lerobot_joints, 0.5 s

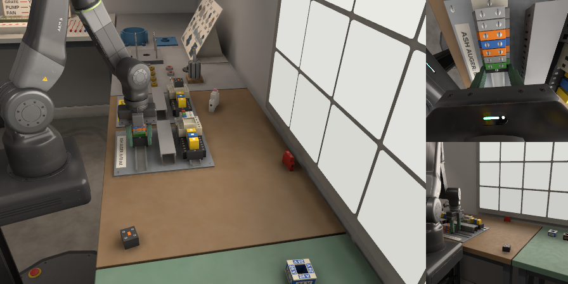R joints -15 33 125 -1 23 120, 349 10 887, 0 -1 -100, 97 -24 0, 47. Torso joints 493. Base. Camera 135 -936 1494, 37 76 -54, 90 -43 3
{"j1.pos": -15.2, "j2.pos": 32.5, "j3.pos": 125.0, "j4.pos": -0.7, "j5.pos": 22.7, "j6.pos": 119.6, "grip.pos": 42, "t1.pos": 492.7, "forward.pos": 0.0, "left.pos": 0.0, "turn_left.pos": 0.0}

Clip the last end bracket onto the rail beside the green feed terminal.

{"j1.pos": -14.9, "j2.pos": 35.8, "j3.pos": 125.3, "j4.pos": 0.0, "j5.pos": 18.8, "j6.pos": 118.7, "grip.pos": 33, "t1.pos": 491.8, "forward.pos": -0.1, "left.pos": -0.1, "turn_left.pos": 0.0}
